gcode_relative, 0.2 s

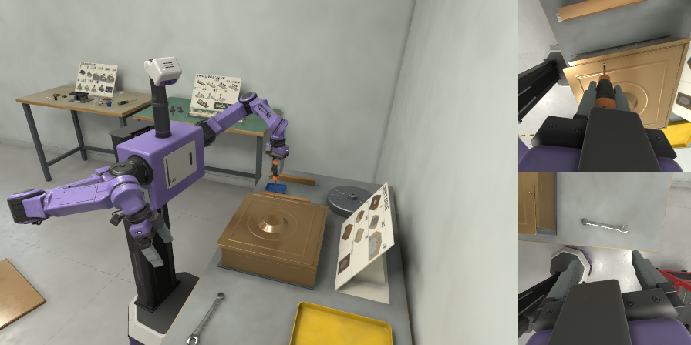R 377 -408 274, 34 16 -93, 42 -91 0, 94. L 445 263 251, 1 0 -100, 98 -20 1, 30. Base. Camera 942 -961 941, -38 80 -47, 89 45 3

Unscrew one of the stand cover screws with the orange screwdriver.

T1 G91 G1 X0.0 Y0.0 Z0.0 A0.0 B0.0 C0.0 S94.0
T2 G91 G1 X0.0 Y-0.1 Z7.2 A-0.1 B0.0 C0.6 S0.2
